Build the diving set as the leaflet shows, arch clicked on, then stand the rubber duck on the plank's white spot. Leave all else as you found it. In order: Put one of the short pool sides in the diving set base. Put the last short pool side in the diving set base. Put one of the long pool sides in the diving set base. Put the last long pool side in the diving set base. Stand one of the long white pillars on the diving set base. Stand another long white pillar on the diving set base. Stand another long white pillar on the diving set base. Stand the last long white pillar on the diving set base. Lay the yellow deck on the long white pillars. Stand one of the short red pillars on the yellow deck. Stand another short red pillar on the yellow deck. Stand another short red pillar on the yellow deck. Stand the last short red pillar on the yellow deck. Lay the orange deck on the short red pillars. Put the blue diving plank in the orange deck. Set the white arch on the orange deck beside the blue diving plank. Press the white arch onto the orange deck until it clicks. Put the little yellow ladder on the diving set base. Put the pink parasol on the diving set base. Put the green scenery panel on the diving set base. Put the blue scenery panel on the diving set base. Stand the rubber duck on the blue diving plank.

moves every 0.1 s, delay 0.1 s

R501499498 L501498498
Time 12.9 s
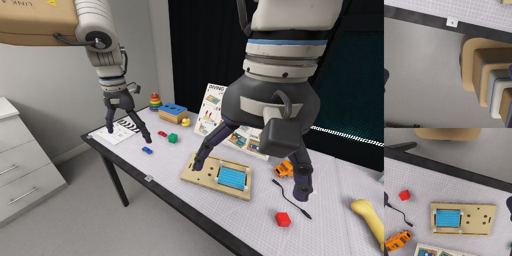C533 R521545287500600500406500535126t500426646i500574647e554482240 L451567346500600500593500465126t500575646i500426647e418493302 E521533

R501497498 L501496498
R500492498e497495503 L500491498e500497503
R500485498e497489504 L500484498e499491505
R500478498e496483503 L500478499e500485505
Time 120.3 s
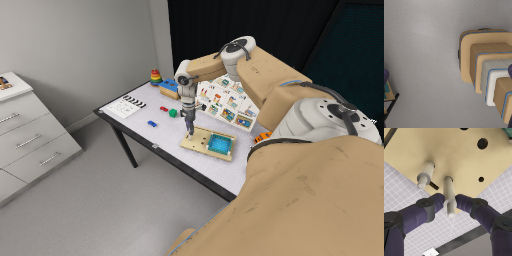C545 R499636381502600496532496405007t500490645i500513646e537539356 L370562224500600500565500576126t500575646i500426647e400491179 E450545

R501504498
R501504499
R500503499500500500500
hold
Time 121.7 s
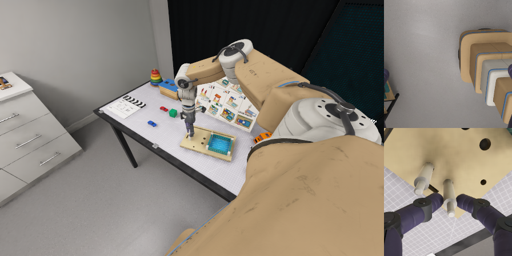C545 R499639381502600496532495405014t500486645i500516646e535541356 L370562224500600500565500576126t500575646i500426647e400491179 E450545

Rt500497500
R501496499t500497500
R500487499
R500475498t500498500i500501500
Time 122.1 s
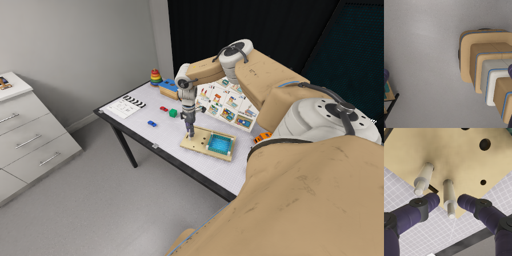C545 R499639381502600496532495405019t500482645i500518646e536541356 L370562224500600500565500576126t500575646i500426647e400491179 E450545

R501463497500501500500
R503456494500503500500
R506464484501508500500
R510479476502513500500
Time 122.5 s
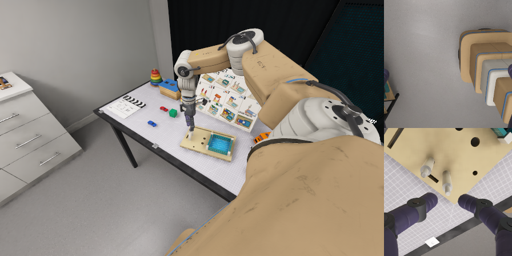C545 R499625380501600496530496405022t500480646i500519646e540533356 L370562224500600500565500576126t500575646i500426647e400491179 E450545

R511490475502514500500
R510497478501512500500
R508499483501509500500
R505500487500506500500
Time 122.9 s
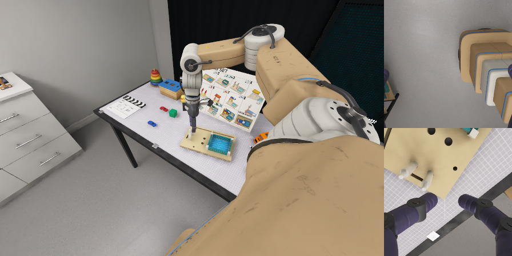C545 R503620371500600499512499401022t500480646i500519646e550532356 L370562224500600500565500576126t500575646i500426647e400491179 E450545

R502499493500503500500e500498500
Re497497500
hold
hold
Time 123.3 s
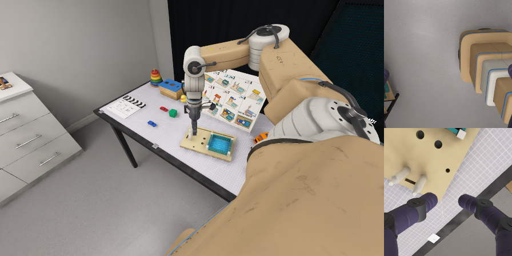C545 R504621368500600500506500400022t500480646i500519646e552531356 L370562224500600500565500576126t500575646i500426647e400491179 E450545

hold
B496498495
B487495486
B478491477
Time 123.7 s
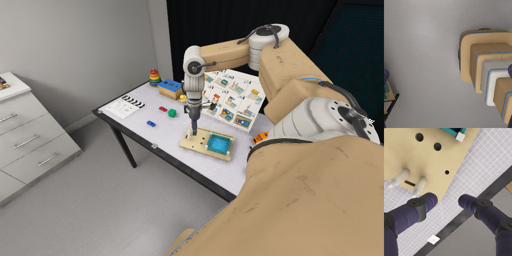C545 R504621368500600500507500400022t500480646i500519646e553531356 L370562224500600500565500576126t500575646i500426647e401491179 E450545

B469488467
B461485459
B452482450
B446480443
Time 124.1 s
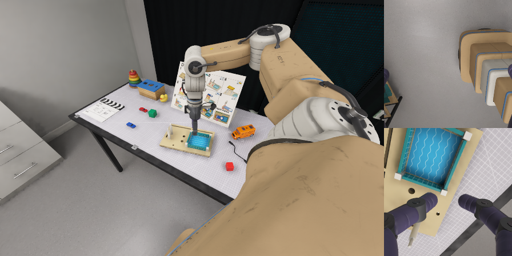C545 R505620368500600500507500400022t500480646i500519646e548531358 L371562224500600500565500576126t500575646i500426647e399491177 E450545

B441479437
B437478434
B434476431
B433476429
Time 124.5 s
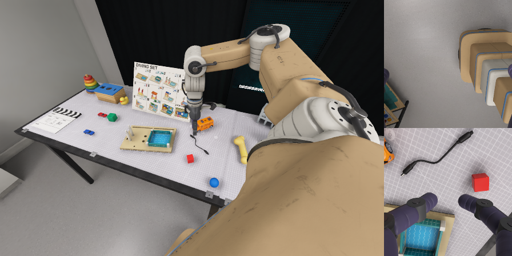C545 R504621368500600500507500400022t500480646i500519646e546531358 L370562224500600500565500576126t500575646i500426647e398491176 E450545

B434477430
B435477432
B440478436
B444479440
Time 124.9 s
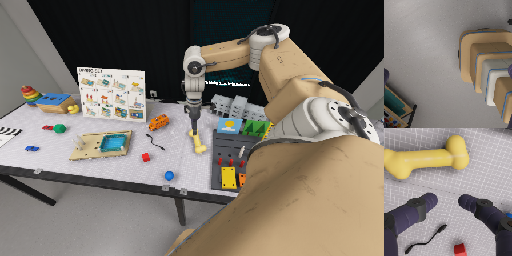C545 R504621368500600500507500400022t500480646i500519646e545531358 L370562224500600500565500576126t500575646i500426647e397491177 E450545

B450481446
B457484455
B466487465
B475490473
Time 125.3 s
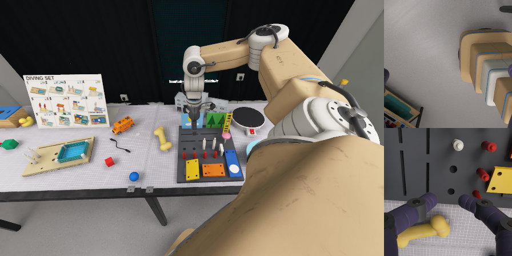C545 R503621368500600500507500400022t500480646i500519646e547531357 L370562224500600500565500576126t500575646i500426647e398491178 E450545

B484494483
hold
hold
hold
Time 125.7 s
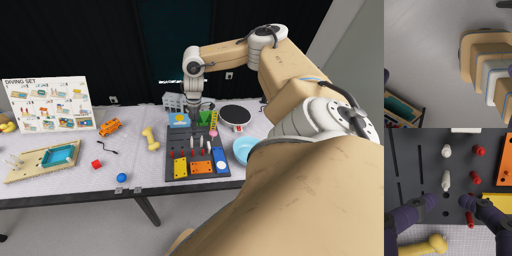C545 R503621368500600500507500400022t500480646i500519646e550531357 L369562225500600500565500576126t500575646i500426647e399491180 E450545

hold
hold
hold
hold
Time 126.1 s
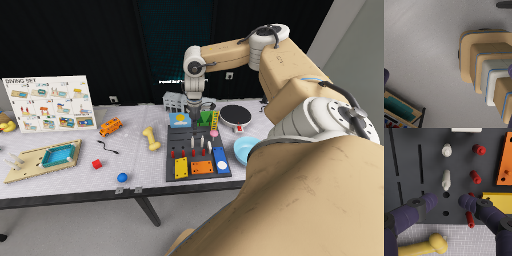C545 R504621368500600500507500400022t500480646i500519646e552531356 L370562224500600500565500576126t500575646i500426647e400491179 E450545

hold
R498507499
R497517500500499500500
R497526500
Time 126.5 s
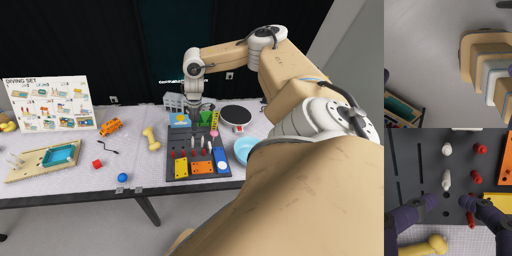C545 R504622368500600500507500400022t500480646i500519646e551532356 L370562224500600500565500576126t500575646i500426647e400491179 E450545

R498529500
R499524499
R500518499
R501513499
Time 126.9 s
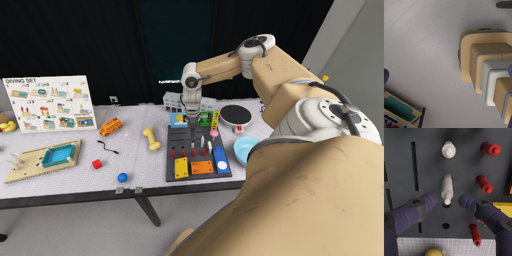C545 R502634369501600499508499400022t500480646i500519646e548537357 L370562224500600500565500576126t500575646i500426647e400491179 E450545

R501510499
R500505499
hold
hold
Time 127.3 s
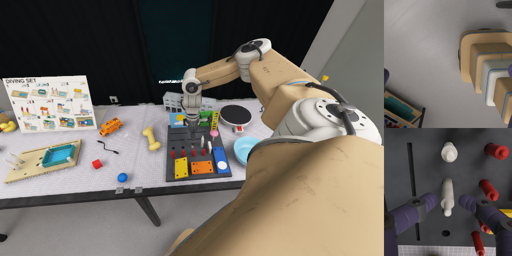C545 R503639369500600500507500400022t500480646i500519646e547540357 L370562224500600500565500576126t500575646i500426647e400491179 E450545

Rt500504500i500496500
hold
hold
Rt500504500i500496500
Ri500496500
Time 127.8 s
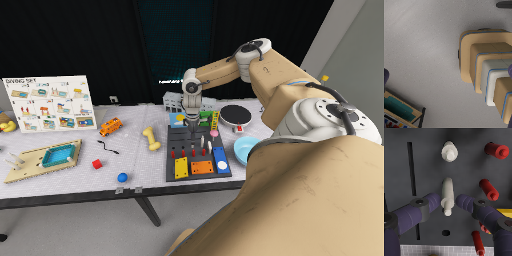C545 R502639369500600500507500400016t500484646i500516646e547540357 L370562224500600500565500576126t500575646i500426647e400491179 E450545

Rt500504500i500496500
Rt500505498i500492497
Rt500516493i500476488
Rt500525485i500463476
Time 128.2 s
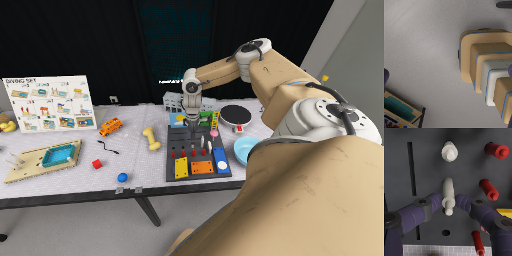C545 R502638369500600500507500400011t500487646i500514647e547540357 L370562224500600500565500576126t500575646i500426647e400491179 E450545

Rt500527483i500461473
Rt500528483i500460473
Rt500527484
Rt500526485
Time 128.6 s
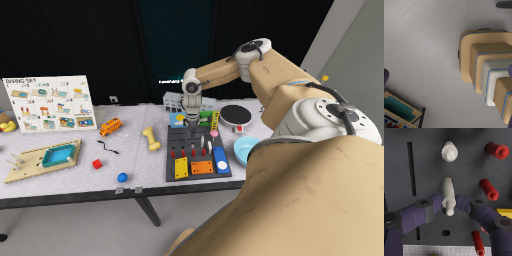C545 R502639369500600500507500400006t500489644i500512645e547540357 L370562224500600500565500576126t500575646i500426647e400491179 E450545

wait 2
R500490499
R501480500
R503472508500501500500
R507467518
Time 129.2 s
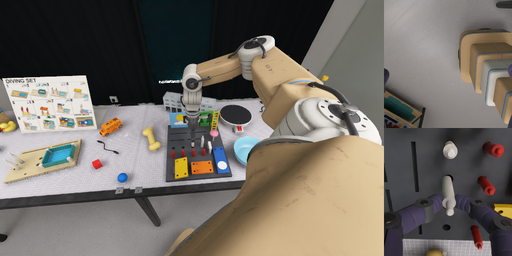C545 R502635369500600500508500400006t500489644i500512645e548538357 L370562224500600500565500576126t500575646i500426647e400491179 E450545

R510469527500502500500t500528484i500459471
R511475529500502500500t500529482i500457468
R509482524500502500500
R507488516
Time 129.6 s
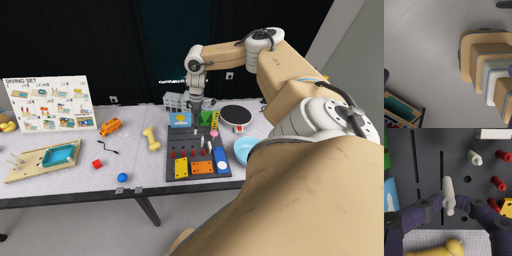C545 R506622381500600499505499400006t500489644i500512645e550533357 L370562224500600500565500576126t500575646i500426647e400491179 E450545

R504493507
hold
R500498499
hold
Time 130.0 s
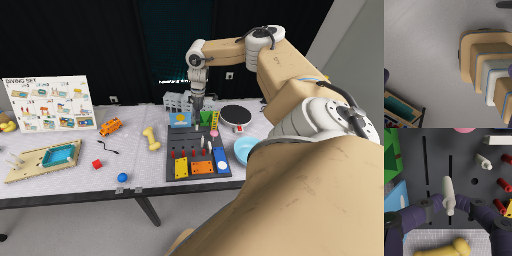C545 R508620384500600499504499400006t500489644i500512645e550532356 L370562224500600500565500576126t500575646i500426647e400491179 E450545

hold
B502501503
B507503507
B512506513
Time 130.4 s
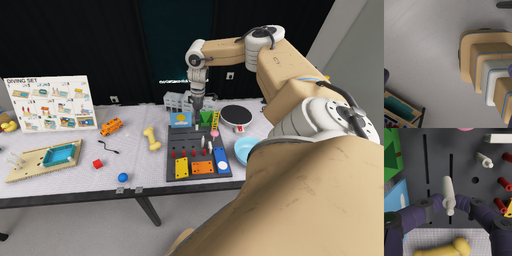C545 R507620384500600500504500400006t500489644i500512645e550532356 L370562224500600500565500576126t500575646i500426647e400491179 E450545

B517509519
B522511524
B527513529
B531515533
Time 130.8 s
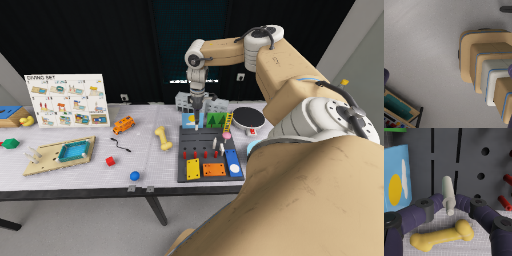C545 R507620384500600500504500400006t500489644i500512645e552532356 L370562224500600500565500576126t500575646i500426647e401491180 E450545

B535518537
B537519540
B541521544
B543523547
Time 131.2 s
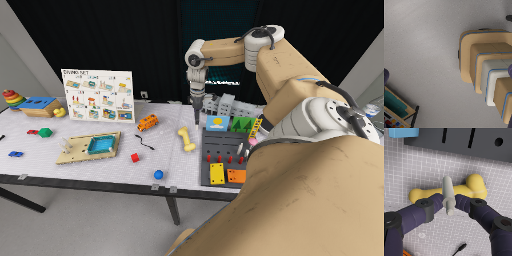C545 R507620384500600500504500400006t500489644i500512645e554532355 L370562224500600500565500576126t500575646i500426647e401491180 E450545

B545524548
B546524549
B546524550
B545524550
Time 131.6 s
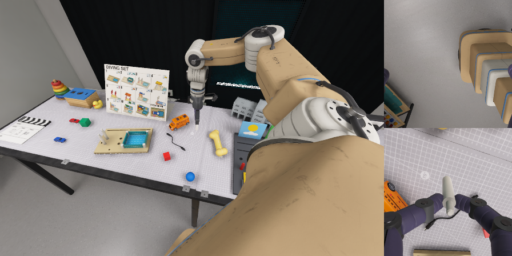C545 R507620384500600500504500400006t500489644i500512645e555532355 L370562224500600500565500576126t500575646i500426647e402491180 E450545

B544523548
B543522547
B541521544
B539521542
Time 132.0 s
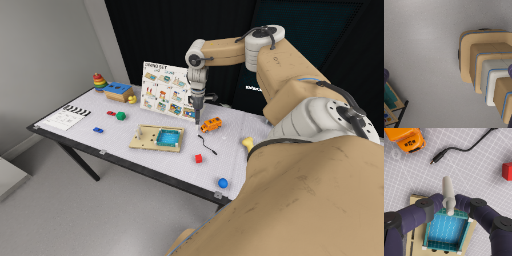C545 R508620384500600500504500400006t500489644i500512645e550532356 L370562224500600500565500576126t500575646i500426647e400491178 E450545

B536519539
B533516535
B528514530
B524512526
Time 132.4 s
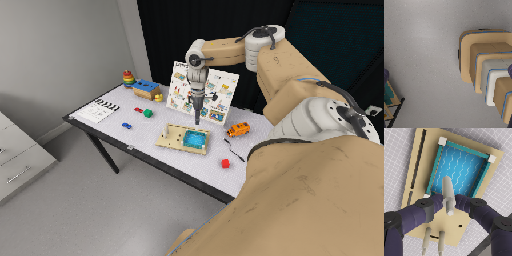C545 R508620384500600500504500400006t500489644i500512645e554532355 L370562224500600500565500576126t500575646i500426647e402491179 E450545

B520510522
B515508517
L501499499 B510505511
hold
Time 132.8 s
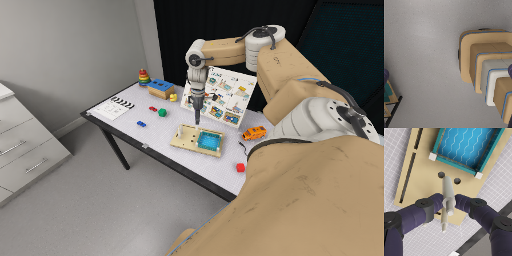C545 R508620384500600500504500400006t500489644i500512645e552532356 L370562224500600500565500576126t500575646i500426647e401491178 E450545

hold
hold
hold
hold
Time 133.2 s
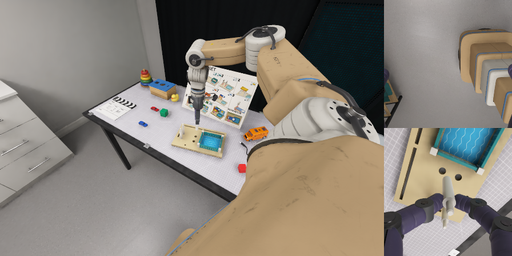C545 R508620384500600500504500400006t500489644i500512645e550532356 L370561224500600500565500576126t500575646i500426647e400491178 E450545

hold
hold
hold
R499509502499500500500
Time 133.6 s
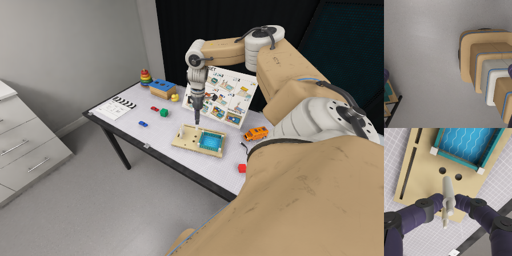C545 R508620384500600500504500400006t500489644i500512645e550532356 L370562224500600500565500576126t500575646i500426647e400491179 E450545

R498521505498501499500
R497528505498501498500
R497526505499500499500
R499518502499500500500
